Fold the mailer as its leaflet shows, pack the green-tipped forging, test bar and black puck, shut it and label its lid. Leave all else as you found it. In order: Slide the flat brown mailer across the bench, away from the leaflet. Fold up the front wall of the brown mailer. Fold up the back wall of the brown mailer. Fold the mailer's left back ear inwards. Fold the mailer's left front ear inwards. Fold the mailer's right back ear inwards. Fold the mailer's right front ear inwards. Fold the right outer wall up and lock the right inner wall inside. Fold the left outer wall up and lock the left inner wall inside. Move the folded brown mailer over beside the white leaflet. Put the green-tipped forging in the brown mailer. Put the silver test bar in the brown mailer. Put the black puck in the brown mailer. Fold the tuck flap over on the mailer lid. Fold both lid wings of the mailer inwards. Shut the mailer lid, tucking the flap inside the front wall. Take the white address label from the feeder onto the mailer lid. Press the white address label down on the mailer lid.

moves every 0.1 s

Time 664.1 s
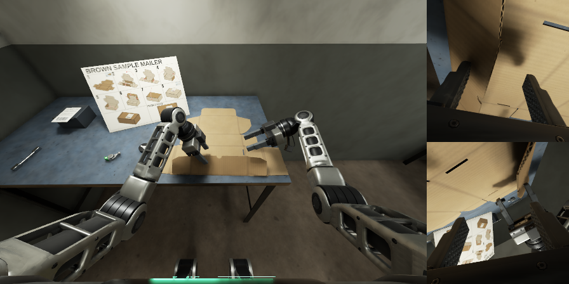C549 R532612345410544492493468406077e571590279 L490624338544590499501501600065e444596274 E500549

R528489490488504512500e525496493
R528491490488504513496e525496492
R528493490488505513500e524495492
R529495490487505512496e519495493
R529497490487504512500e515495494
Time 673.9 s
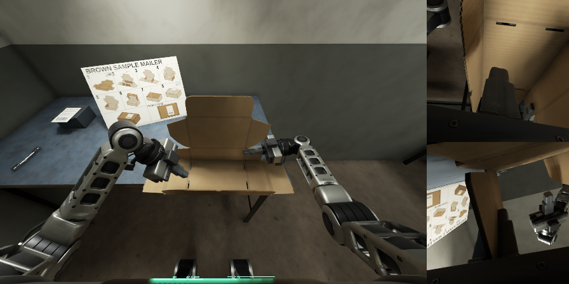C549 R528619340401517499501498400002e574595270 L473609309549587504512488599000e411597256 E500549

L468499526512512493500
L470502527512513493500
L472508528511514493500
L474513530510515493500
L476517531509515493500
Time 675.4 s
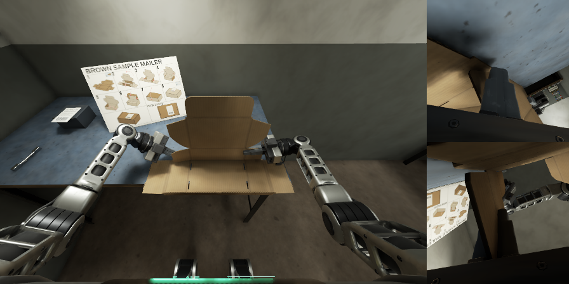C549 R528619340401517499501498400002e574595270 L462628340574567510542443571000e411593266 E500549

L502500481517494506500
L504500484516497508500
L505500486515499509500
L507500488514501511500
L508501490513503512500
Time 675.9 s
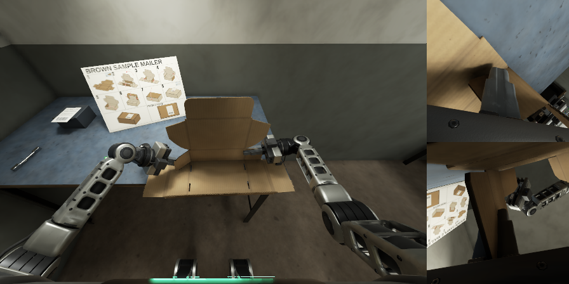C549 R528619339401517498502498400002e574594270 L464628332561572532551433554000e406597248 E500549

L508500492513504513500
L508500491513504513500
L510500492511505513500
L511500494508507514500
L512501495506509514500
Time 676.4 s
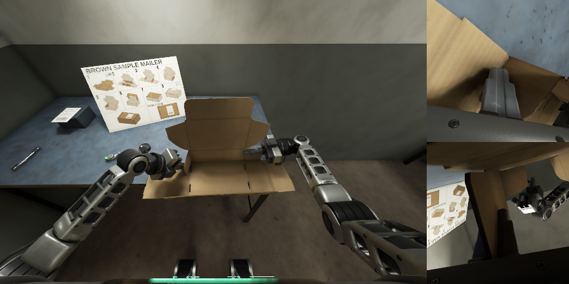C549 R528619339401517498502498400003e574594271 L469628328546578543572440534000e406598244 E500549

L512500496505510514500
L514500498504511515500
L516500500504512515500
L517500502503512514500
L516500504503511514500
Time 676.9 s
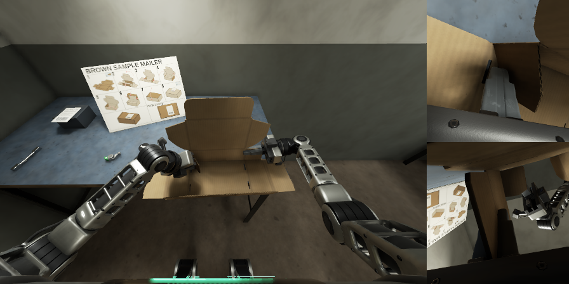C549 R528619339401517498502498400003e574594270 L477628328531586541591461513000e411598253 E500549

L518499510503511514500
L519497515503510513500
L516497518502507508500
L511498517501503504500
L505500510
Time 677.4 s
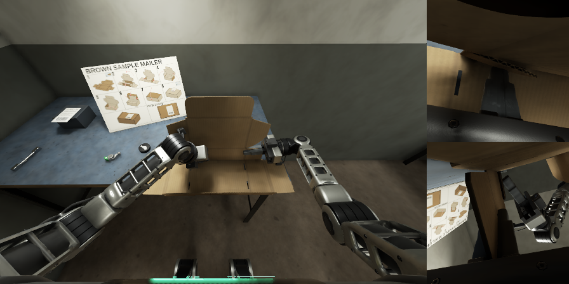C549 R528619340401517499501498400003e574595270 L485627335522589541597476499000e420597266 E500549

L502500505
hold
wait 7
L500500500
hold
hold
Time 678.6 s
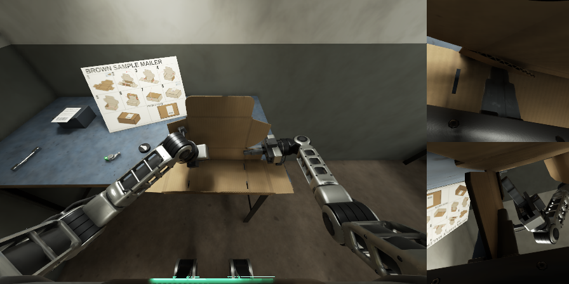C549 R528619340401517499501498400002e574595270 L485627336522588541597476500000e421597267 E500549

L496501494500500499500
L492502487500499498500
L487502483499496495500
L484503483498492491500
L483502488497490488500
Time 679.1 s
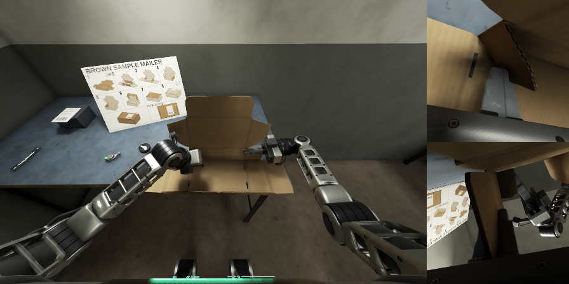C549 R528619340401517499501498400002e574595270 L480628329527587541595468506000e414598259 E500549

L485501494496490486500
L485501498496489485500
L482500498496490486500
R499502499500500500500 L473495494493494489500
L466491489490500493500
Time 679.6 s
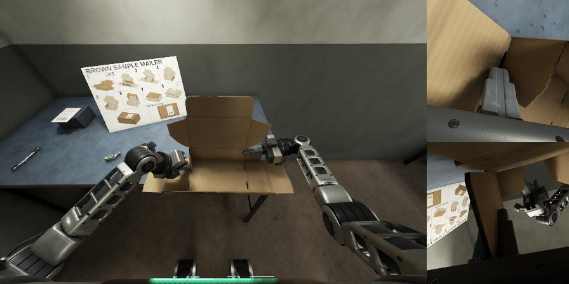C549 R528619340401517499501498400002e574595270 L469627326541582539581448525000e405597248 E500549

L466491480490508499500
L471494472492514504500
L477496467494516507500
L480498465495517508500
L483500461496517508500
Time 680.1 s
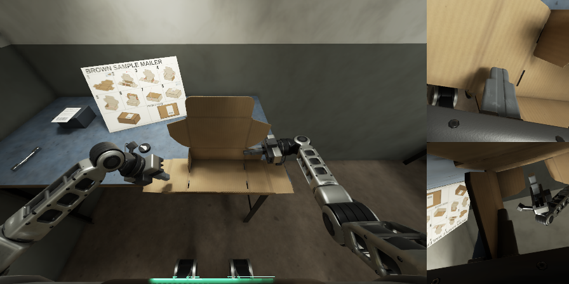C549 R528619340401517499500498400002e574595270 L454624311541589518589456512000e390586244 E500549

L488501457497515507500
L500505457498509504500
L512508462
L523509479499501500500
L528508499
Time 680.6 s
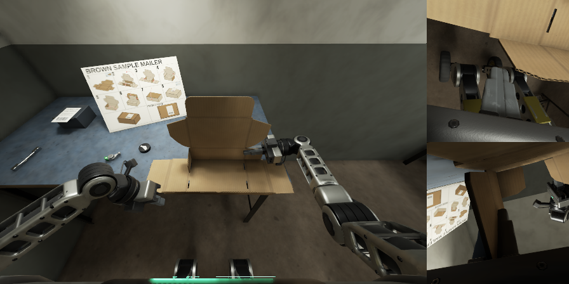C549 R528619340401517499500499400002e574595270 L457627292538592509593462500000e386582235 E500549

R500502500 L519505518
L508502528
L505501532
L509501531499500501500
L516500527498500502500
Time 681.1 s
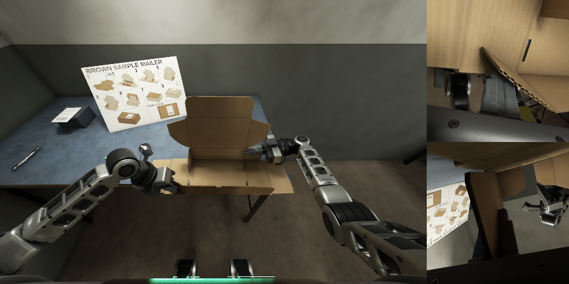C549 R528619340401517499500498400002e574595270 L464628305537593508593463500000e396590248 E500549

L523500523497501503500
L528500515495502504500
L531500507491503505500
L532500496488504505500
L530500488488504506500
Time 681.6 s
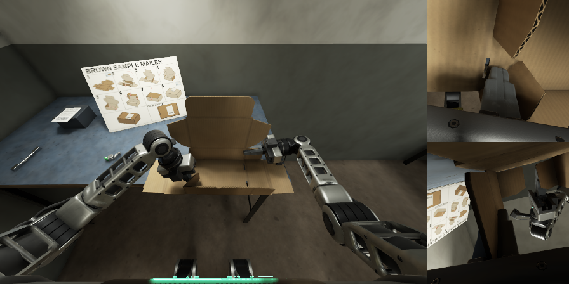C549 R528619340401517499501498400002e574595270 L478628310529595493596471500000e412594265 E500549

L522500483491503504500
L513500484494501501500e508501504
L506500490e500499501
L502500497499500500500
hold
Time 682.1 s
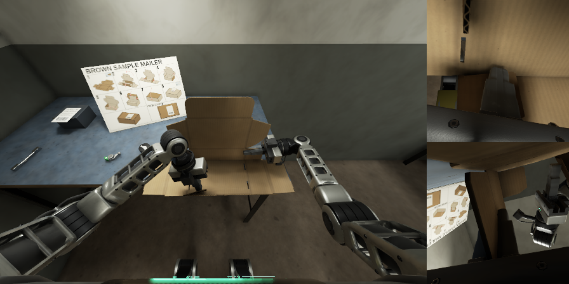C549 R528619340401517499501498400002e574595270 L485628304525595483597475500000e418595269 E500549

hold
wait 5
L499500501
L496500506501500500500e493496504
L491500513504499499500e489494504
L485501516507498497500
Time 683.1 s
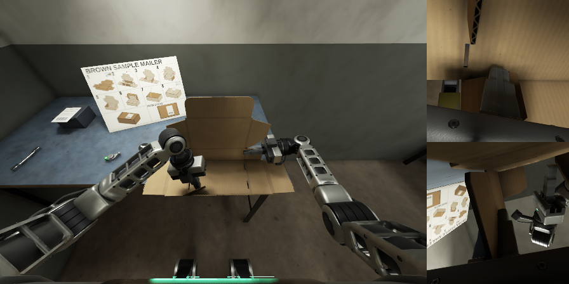C549 R528619340402517499501498400002e574595270 L483628307526596486597474500000e415593270 E500549

L479501515510497496500
L474500510512496495500
L473498505513496495500
L477489505514496501500
L484480507514496507500
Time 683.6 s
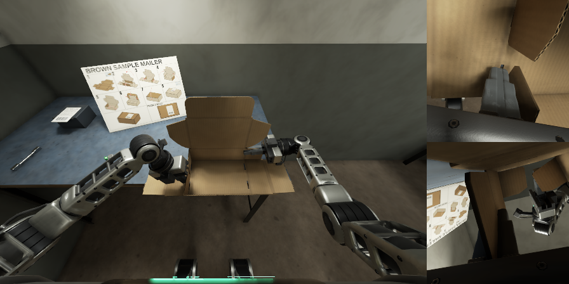C549 R528619340401517499501498400002e575595270 L471626312531594509595468500000e402590260 E500549

L491476509515496510500
L495475509515497511500
L500475509515497511500
L503477508515497511500
L507485507515498511500
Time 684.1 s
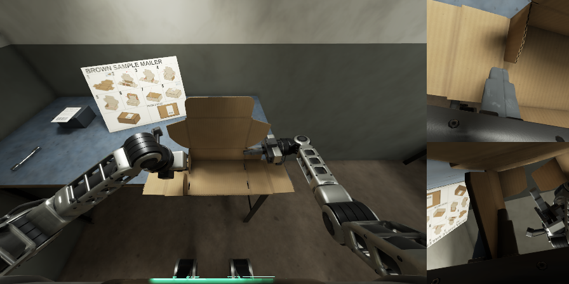C549 R528619340401517499501498400002e574595270 L468613317512592537599488499000e403589264 E500549

L510492507515498510524
L510499505512499508500
L508502503508500505540
L505503502504500502520
hold
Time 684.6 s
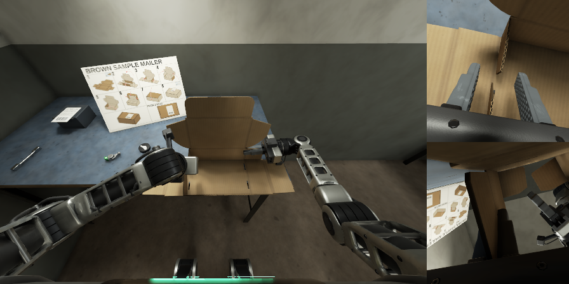C549 R528619340402517499501498400002e574595270 L473611319500584555600500500044e409591267 E500549

L500501500500500500500
hold
hold
L500507499
L500515499
L500522499
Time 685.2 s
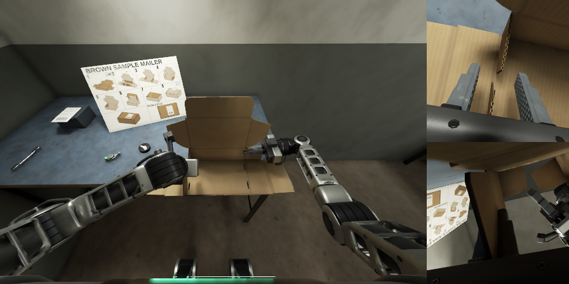C549 R528619340401517499501498400002e574595270 L473614319500584555600500500044e408592266 E500549

L500526499
L500527499
L500524499
L500518500500499500500
L500512501e499499499
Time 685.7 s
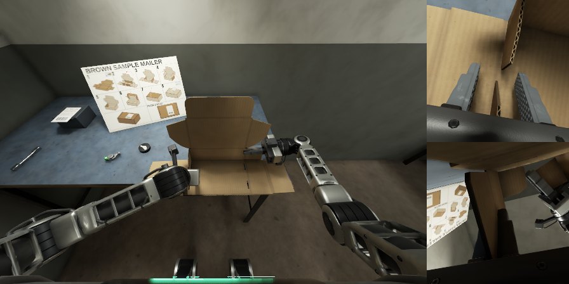C549 R528619340402517499501498400002e574595270 L473627318499584555600500501044e407594261 E500549

L500507505
L499507509
L499507510
L500507507
L500506503
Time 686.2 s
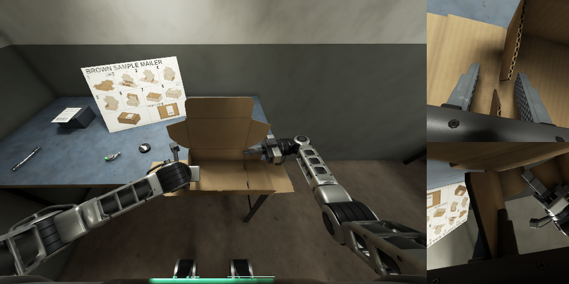C549 R528619340402517499501498400002e574595270 L473628322500584554600500501044e408593263 E500549

L501505500501501500485
hold
L501505499501500501473
L502505499
L502504499502500501485
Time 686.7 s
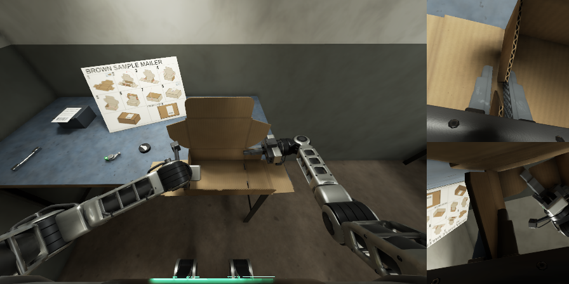C549 R528619340402517499501498400002e574595270 L474628322500585553600500500015e409593264 E500549

hold
hold
hold
L500506499501500500500
R503502500500500500517
R518499500
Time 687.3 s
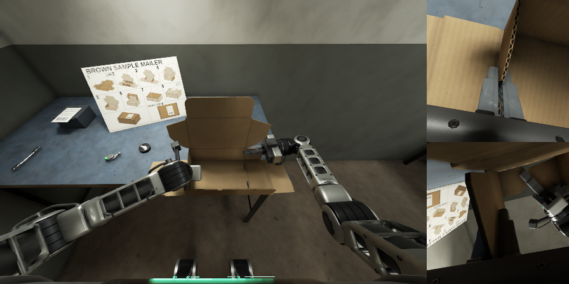C549 R529619340402517498501498400018e574594270 L474628323500584554600500501003e409593264 E500549

R537496500500500500521
R546491501502499499500 L500506499
R546491501504498497500
R535493501508495494500
R521497501511493491500
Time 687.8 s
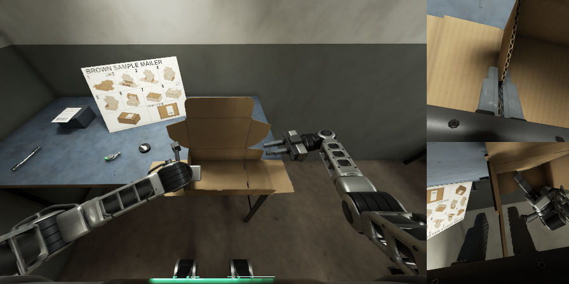C549 R550615340403524495506507400025e584588274 L474628323500584555600500501003e409593263 E500549

R513498501513492490500
R512499501513491489500
R509502502513492489500
R505506504514492490496
R501510505514492490500
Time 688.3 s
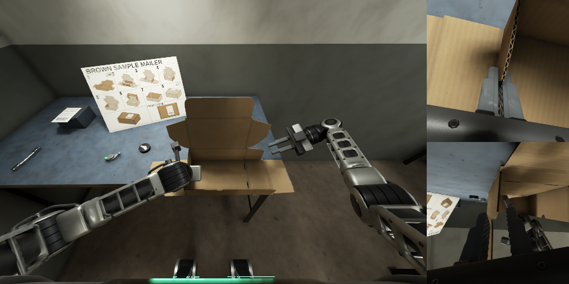C549 R555617341411544490525529408021e588584276 L474628323500584555600500501003e409593263 E500549

R497513507514493490493
R496515507514493490500
R494515507514492491494
R490515507514492491500
R484516507513494491493
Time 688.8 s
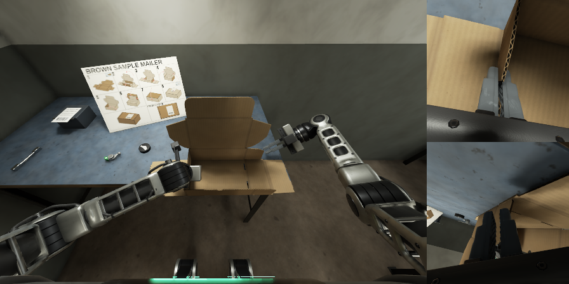C549 R551624344422562492544545423000e586584277 L474628323500584555600500501003e409593263 E500549

R477514505509497494500
R473510501505499497500
R483506491507504498500
R495503480512508499500
R501501478516508497500e520518447
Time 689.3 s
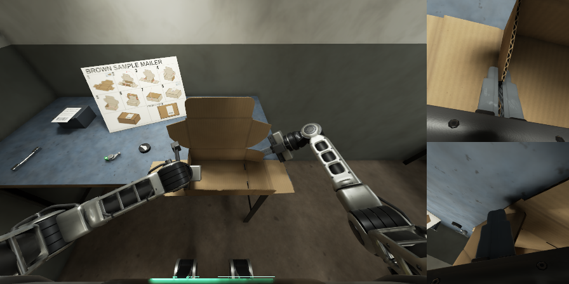C549 R542628340426567508543556430000e586592266 L474628323500584555600500500003e409593263 E500549

R499500481517506495500
R496500484516503493500
R495500486515501491500
R494500489514499490500
R493500490513497488500
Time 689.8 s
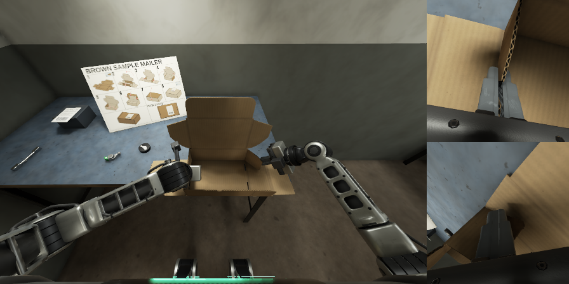C549 R540628332438572531551567447000e592595246 L474628323501584555600499500003e408593263 E500549

R492500491513497487500
R492500492513496488500
R491501493511494487500
R490501494509493486500
R489501495507491486500
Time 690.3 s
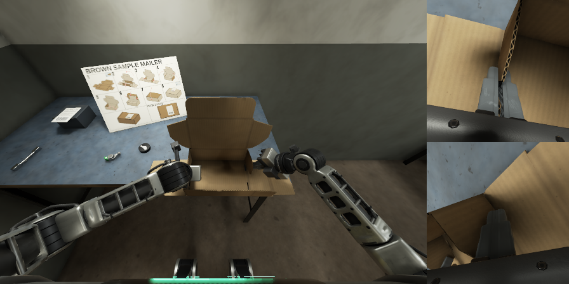C549 R536628328454578542572561467000e593596241 L474628323501584555600499500003e408593263 E500549

R488501496505490486500
R485500498504489485500
R483500500504489485500
R484500502504489485500
R484500504503489486500
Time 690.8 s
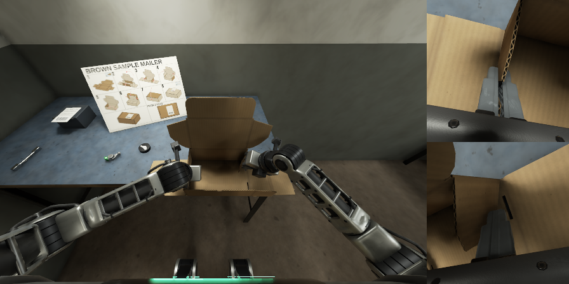C549 R528628328469586541591539488000e589596249 L474628323500584555600499500003e408593263 E500549

R482499509503489486500
R480497514503489488500
R483497517502493492500
R489499517501498496500
R495500511
